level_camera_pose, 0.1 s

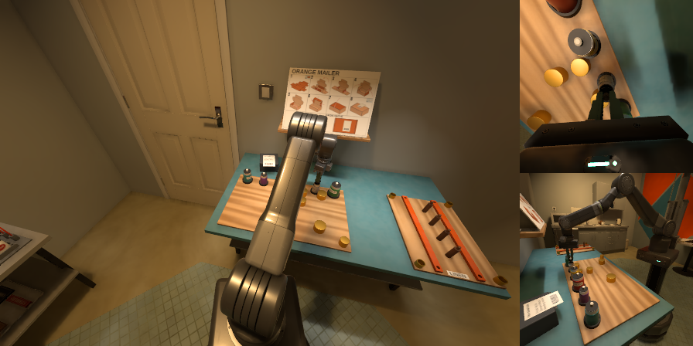R 314 676 751, 0 100 0, 56 0 83, 10. Base. Camera 1540, 0 65 76, 100 0 0
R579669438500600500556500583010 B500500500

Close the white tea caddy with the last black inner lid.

R579670438500600500556500583000
